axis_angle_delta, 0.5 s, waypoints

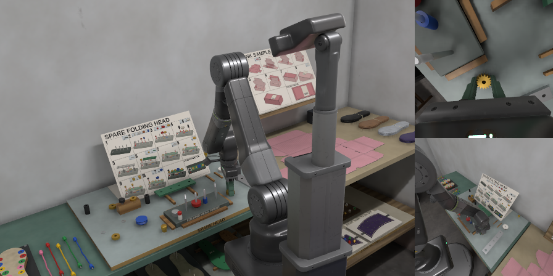R 465 -38 833, 0 0 -100, 98 -21 0, 30. Base. Camera -876 551 1699, 86 -33 -39, -38 -92 -7

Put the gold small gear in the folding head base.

position: -1.8 5.0 8.9; rotation: 0.03 -1.00 0.07 0.2; gripper: 2.3
base: 0.0 0.0 0.0
